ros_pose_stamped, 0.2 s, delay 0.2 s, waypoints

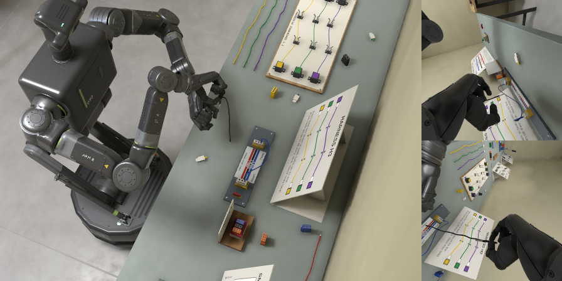R 510 81 371, 75 -13 -64, 17 99 0, 0, tips 17 38 106, 19 51 108, 7 44 68, -10 41 61, -21 40 55. L 462 124 134, 90 0 -44, -1 100 0, 11, tips 17 -28 107, 18 -66 108, 7 -44 74, -10 -40 66, -22 -39 60. Base. Camera 862 -722 1724, -21 43 -88, 92 39 -4
right_pose: {position: {x: 0.5100, y: 0.0806, z: 0.3709}, orientation: {x: 0.077, y: 0.903, z: -0.037, w: 0.420}}
right_gripper: {position: 0.0000}
right_thumb: {thumb_x: 0.0175, thumb_y: 0.0385, thumb_z: 0.1065}
right_index: {index_x: 0.0191, index_y: 0.0512, index_z: 0.1084}
right_middle: {middle_x: 0.0067, middle_y: 0.0437, middle_z: 0.0683}
right_ring: {ring_x: -0.0101, ring_y: 0.0412, ring_z: 0.0612}
right_little: {little_x: -0.0212, little_y: 0.0403, little_z: 0.0552}
left_pose: {position: {x: 0.4618, y: 0.1237, z: 0.1344}, orientation: {x: -0.003, y: 0.850, z: 0.000, w: 0.527}}
left_gripper: {position: 0.0114}
left_thumb: {thumb_x: 0.0173, thumb_y: -0.0284, thumb_z: 0.1066}
left_index: {index_x: 0.0175, index_y: -0.0659, index_z: 0.1082}
left_middle: {middle_x: 0.0066, middle_y: -0.0438, middle_z: 0.0739}
left_ring: {ring_x: -0.0099, ring_y: -0.0402, ring_z: 0.0661}
left_little: {little_x: -0.0216, little_y: -0.0393, little_z: 0.0597}
base: {forward: 0.0000, left: 0.0000, turn_left: 0.000}

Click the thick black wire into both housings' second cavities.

right_pose: {position: {x: 0.5106, y: 0.0805, z: 0.3706}, orientation: {x: 0.076, y: 0.903, z: -0.037, w: 0.420}}
right_thumb: {thumb_x: 0.0177, thumb_y: 0.0428, thumb_z: 0.1042}
right_index: {index_x: 0.0201, index_y: 0.0461, index_z: 0.1052}
right_middle: {middle_x: 0.0066, middle_y: 0.0439, middle_z: 0.0684}
right_ring: {ring_x: -0.0102, ring_y: 0.0413, ring_z: 0.0608}
right_little: {little_x: -0.0208, little_y: 0.0406, little_z: 0.0543}
left_pose: {position: {x: 0.4666, y: 0.0981, z: 0.1343}, orientation: {x: -0.001, y: 0.850, z: 0.000, w: 0.527}}
left_gripper: {position: 0.0116}
left_thumb: {thumb_x: 0.0174, thumb_y: -0.0282, thumb_z: 0.1067}
left_index: {index_x: 0.0175, index_y: -0.0660, index_z: 0.1081}
left_middle: {middle_x: 0.0058, middle_y: -0.0433, middle_z: 0.0734}
left_ring: {ring_x: -0.0099, ring_y: -0.0410, ring_z: 0.0660}
left_little: {little_x: -0.0218, little_y: -0.0396, little_z: 0.0591}
base: {forward: 0.0002, left: -0.0003, turn_left: 0.000}
